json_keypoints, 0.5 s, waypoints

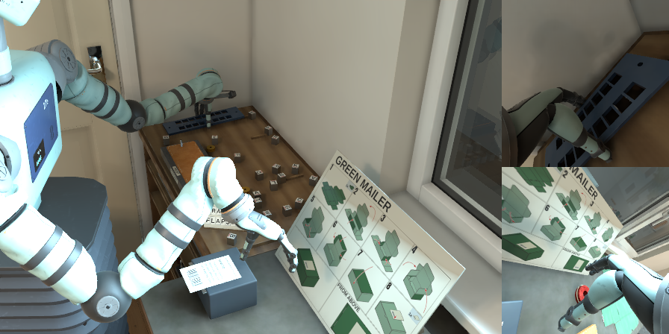R 539 -172 176, 2 -10 -100, 95 -31 5, 81, tips 13 -10 103, 18 89 104, 3 90 105. L 366 688 25, -3 -1 -100, 37 -93 0, 81, tips 13 9 104, 20 -87 105, 5 -88 105. Base. Camera 492 -996 933, 2 84 -55, 100 -2 0
{"right": {"points": [537.3, -160.6, 295.9, 491.8, -156.4, 174.1, 587.2, -187.9, 178.8], "thumb": [12.7, -10.4, 103.3], "index": [17.8, 89.1, 104.3], "middle": [3.4, 89.7, 105.3]}, "left": {"points": [369.5, 689.5, 144.8, 385.0, 641.3, 24.9, 347.3, 734.6, 24.8], "thumb": [13.0, 8.7, 103.8], "index": [20.3, -87.4, 104.7], "middle": [5.3, -87.9, 105.3]}, "base": [0.0, 0.0, 0.000]}

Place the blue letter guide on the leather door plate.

{"right": {"points": [537.3, -160.8, 295.9, 491.7, -156.3, 174.1, 587.2, -187.8, 178.8], "thumb": [12.6, -10.3, 103.3], "index": [17.8, 89.0, 104.3], "middle": [3.4, 89.6, 105.3]}, "left": {"points": [369.7, 689.4, 145.7, 383.3, 645.7, 25.8, 349.3, 730.0, 25.7], "thumb": [13.0, 1.7, 104.9], "index": [20.3, -80.4, 105.7], "middle": [5.3, -82.9, 105.3]}, "base": [0.0, -0.1, 0.000]}
